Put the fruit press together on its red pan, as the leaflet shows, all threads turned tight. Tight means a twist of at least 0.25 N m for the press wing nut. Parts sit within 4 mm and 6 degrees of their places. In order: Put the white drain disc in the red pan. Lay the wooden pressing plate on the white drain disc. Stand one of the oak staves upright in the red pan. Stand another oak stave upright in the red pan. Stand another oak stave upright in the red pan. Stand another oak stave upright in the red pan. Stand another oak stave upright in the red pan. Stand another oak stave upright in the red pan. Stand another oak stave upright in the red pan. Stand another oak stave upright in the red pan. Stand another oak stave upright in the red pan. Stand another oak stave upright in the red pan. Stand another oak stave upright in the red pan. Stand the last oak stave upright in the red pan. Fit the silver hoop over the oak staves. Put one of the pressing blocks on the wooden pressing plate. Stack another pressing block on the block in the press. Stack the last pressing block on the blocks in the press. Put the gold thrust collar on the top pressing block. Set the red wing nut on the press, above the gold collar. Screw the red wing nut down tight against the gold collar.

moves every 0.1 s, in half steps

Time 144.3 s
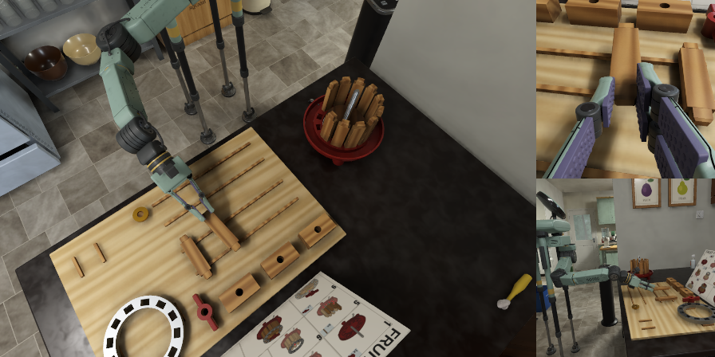C566 R460679306562546437429500430019e390657429

R594456591518418527500
R593460586515416531500
R586462582510416534500
R572460581505414536500
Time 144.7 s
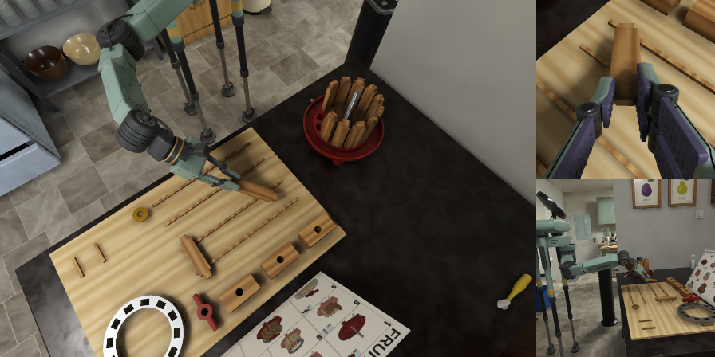C566 R480669326573568488484499401019e402644415

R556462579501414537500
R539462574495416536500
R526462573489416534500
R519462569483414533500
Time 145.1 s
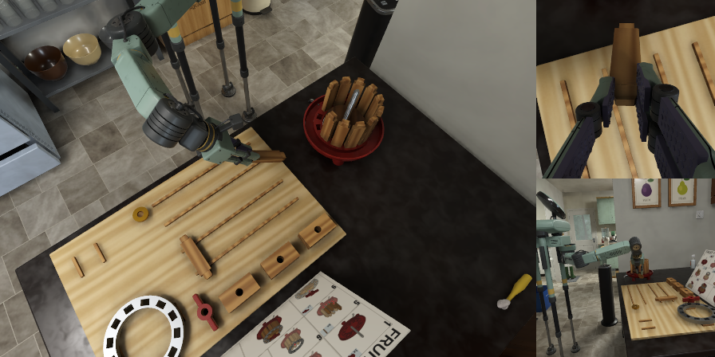C566 R489662341550584522542499409019e417630406

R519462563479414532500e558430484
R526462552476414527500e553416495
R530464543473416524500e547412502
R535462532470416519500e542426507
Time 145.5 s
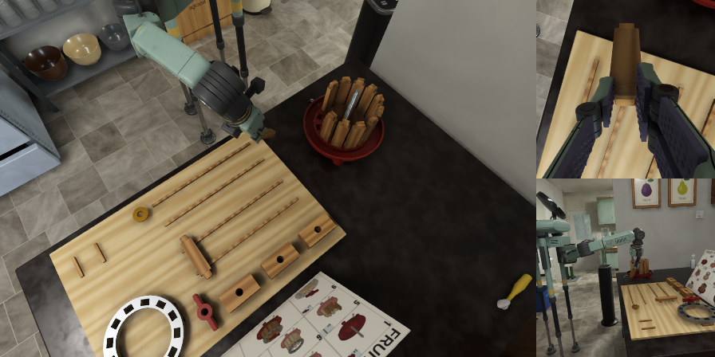C566 R494654352516595527586500449019e428615404

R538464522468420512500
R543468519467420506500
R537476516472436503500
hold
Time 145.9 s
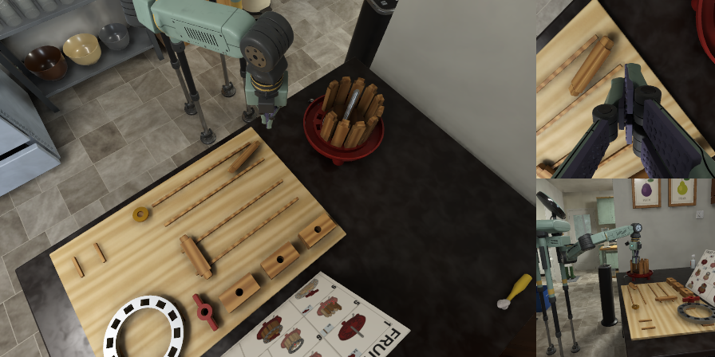C566 R502647356499600509600501501000e432606405

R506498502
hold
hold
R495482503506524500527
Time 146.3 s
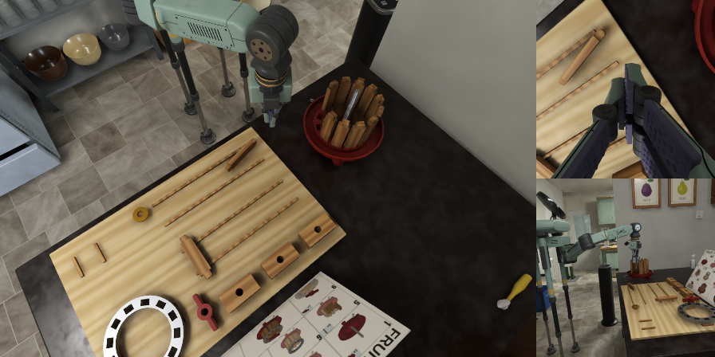C566 R502647357499600507600501504000e432606405

R488464505511552499500
R481444510517578496500
R478436513520594493500
R476432514520602489500
